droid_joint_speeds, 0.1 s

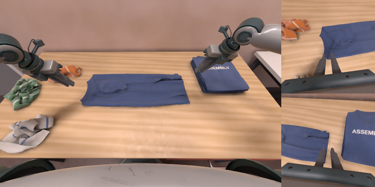R joints 93 64 -95 113 86 -70 49, 601 -340 974, 26 18 -95, 5 -98 -17, 21. L joints 105 77 -109 127 84 -67 50, 507 363 974, 26 -16 -95, -4 -99 15, 20. Torso joints 714. Base. Head 0 55. Camera 127 -10 1428, 57 1 -82, 0 -100 -1

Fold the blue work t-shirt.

[-0.02, 0.04, 0.00, -0.02, 0.02, 0.03, -0.07, 0.83, 0.01, -0.05, 0.01, 0.04, -0.02, -0.03, 0.08, 0.85, 0.000, -0.007, 0.233, 0.00, 0.00, 0.00]
